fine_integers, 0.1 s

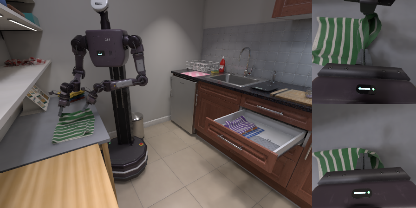R 371 -319 863, 29 -32 -90, -86 -50 -11, 1. L 289 -180 864, 40 -53 -75, -86 -50 -11, 3. Base. Camera 1310 482 1356, -92 -8 -39, -8 100 -2
37131,-31868,86268,25361,-15026,6400,144,28919,-18010,86385,23264,-14053,9492,286,0,0,0

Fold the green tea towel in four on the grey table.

37222,-31957,86276,25357,-15029,6394,90,28913,-18023,86359,23263,-14053,9480,288,1,28,-2
